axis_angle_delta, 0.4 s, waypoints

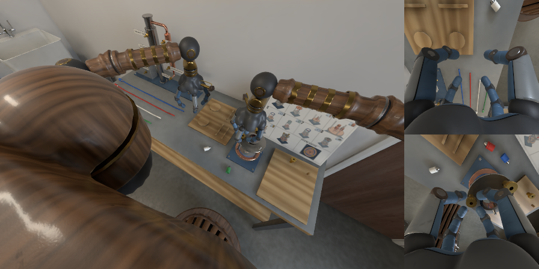R 529 134 1028, 0 0 -100, -7 -100 0, 40, tips 0 -30 179, 30 0 179, 0 30 179, -29 0 179. L 534 448 1048, 0 0 -100, -64 -76 0, 84, tips 0 52 179, 52 0 179, 0 -52 179, -52 0 179. Camera 94 48 1610, 45 35 -82, 61 -79 0

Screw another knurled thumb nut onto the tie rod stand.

right position: 0.0 0.0 0.0; rotation: -0.07 -0.29 -0.96 0.3; gripper: 2.9; thumb: 0.0 0.7 0.0; index: -0.8 0.0 0.0; middle: 0.0 -0.7 0.0; ring: 0.7 0.0 0.0
left position: 0.0 0.0 0.0; gripper: 8.4; thumb: 0.0 0.0 0.0; index: 0.0 0.0 0.0; middle: 0.0 -0.1 0.0; ring: 0.0 0.0 0.0
